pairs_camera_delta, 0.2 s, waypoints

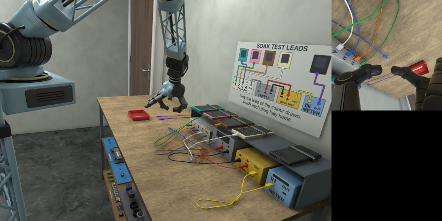R 26 -3 1101, -9 79 61, -96 -23 15, 20, tips 0 -23 158, 30 125 157, 0 20 160, -30 122 159. Base. Camera 489, 7 -95 -32

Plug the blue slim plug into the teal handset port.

position x=+0 y=+11 z=+25 rotation rx=+1.6 ry=-13.1 rz=-5.4 grip=+1 thumb thumb_x=+0 thumb_y=+0 thumb_z=+0 index index_x=+0 index_y=+0 index_z=+0 middle middle_x=+0 middle_y=+0 middle_z=+0 ring ring_x=+0 ring_y=+3 ring_z=-3 | base forward=+0 left=+0 turn_left=+0.0
